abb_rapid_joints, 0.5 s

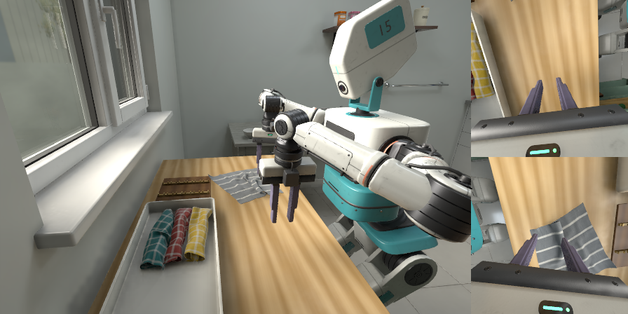R joints 110 33 -90 116 -71 91 8, 364 -90 92, 4 3 -100, 97 -24 3, 60. L joints 104 59 -82 114 -72 99 -31, 395 237 102, 1 -11 -99, -100 -2 0, 34. Torso joints 212. Base. Camera 561 803 485, -7 -94 -34, -100 8 -1
T_ROB_R: MoveAbsJ [110.3,33.2,-89.7,116.4,-71.5,90.6,7.6], vmax, fine, tool0;
T_ROB_R: g_MoveTo 59.7;
T_ROB_L: MoveAbsJ [103.6,59.3,-82.5,114.1,-72.4,99.1,-31.2], vmax, fine, tool0;
T_ROB_L: g_MoveTo 34.0;
Set_torso [211.7];
Set_base [0.0,0.0,0.0];

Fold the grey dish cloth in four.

T_ROB_R: MoveAbsJ [110.7,33.6,-90.4,118.2,-71.6,89.4,17.4], vmax, fine, tool0;
T_ROB_R: g_MoveTo 54.7;
T_ROB_L: MoveAbsJ [102.0,52.4,-82.4,109.2,-73.0,98.6,-36.5], vmax, fine, tool0;
